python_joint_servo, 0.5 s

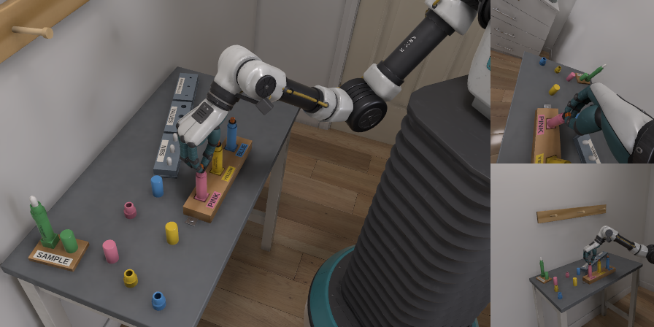R joints 30 5 94 15 -83 -12, 586 -226 133, 5 3 -100, 96 26 5, 2, tips 15 36 124, 24 55 126, 6 51 125, -10 41 60, -21 40 55. Torso joints 343. Base. Camera 817 430 833, -32 -63 -71, -91 41 5
arm.servo_j([0.526, 0.083, 1.648, 0.261, -1.457, -0.215])
arm.gripper.move(0.002)
arm.move_thumb(0.015, 0.036, 0.124)
arm.move_index(0.024, 0.055, 0.126)
arm.move_middle(0.006, 0.051, 0.125)
arm.move_ring(-0.010, 0.041, 0.060)
arm.move_little(-0.021, 0.040, 0.055)
torso.move(0.343)
base.move(0.000, 0.000, 0.000)

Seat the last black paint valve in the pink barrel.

arm.servo_j([0.520, 0.085, 1.640, 0.263, -1.443, -0.218])
arm.gripper.move(0.000)
arm.move_thumb(0.016, 0.038, 0.123)
arm.move_index(0.024, 0.053, 0.125)
arm.move_middle(0.006, 0.050, 0.124)
